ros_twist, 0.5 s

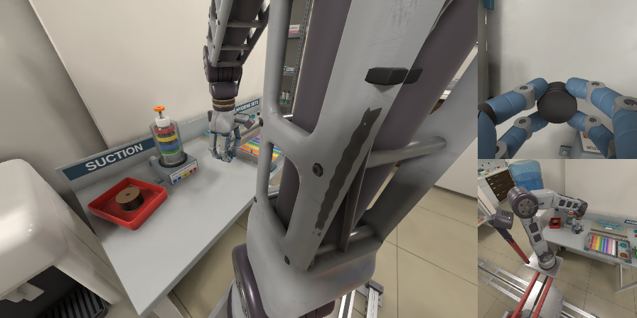R 601 -196 78, 1 -1 -100, -17 98 -1, 16, tips 19 -16 145, 18 16 145, -18 16 145, -18 -17 145. Base. Camera 304 120 358, 51 -65 -57, -79 -61 0

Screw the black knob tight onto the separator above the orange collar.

twist: {linear: {x: 0.098, y: 0.067, z: 0.154}, angular: {x: 0.00, y: 0.01, z: 0.69}}
gripper: {position: 0.000}
thumb: {thumb_x: 0.000, thumb_y: 0.014, thumb_z: -0.010}
index: {index_x: 0.000, index_y: -0.018, index_z: -0.016}
middle: {middle_x: 0.000, middle_y: -0.018, middle_z: -0.016}
ring: {ring_x: 0.000, ring_y: 0.018, ring_z: -0.016}
cmd_vel: {linear: {x: 0.000, y: 0.000}, angular: {z: 0.000}}
